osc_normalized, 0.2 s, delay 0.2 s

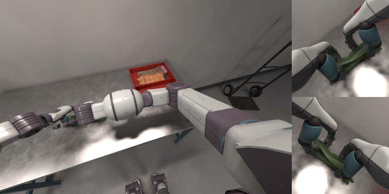R 539 245 37, 0 8 -100, 98 18 1, 53, tips 22 22 153, 30 93 154, 6 97 154. L 540 356 38, -1 -7 -100, -97 22 0, 49, tips 22 -25 153, 29 -93 154, 6 -96 154. Base. Head -14 54. Camera 163 -18 673, 56 -14 -81, -25 -97 0

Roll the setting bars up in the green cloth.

[0.005, 0.003, 0.003, 0.000, 0.000, 0.000, 0.38, 0.001, 0.014, 0.005, 0.000, -0.006, 0.002, 0.000, -0.013, 0.004, 0.000, 0.000, 0.000, 0.000, 0.000, 0.000, 0.40, 0.000, 0.000, 0.000, 0.000, 0.013, 0.004, 0.000, 0.000, 0.000, 0.000, 0.000, 0.000, 0.000, 0.000]
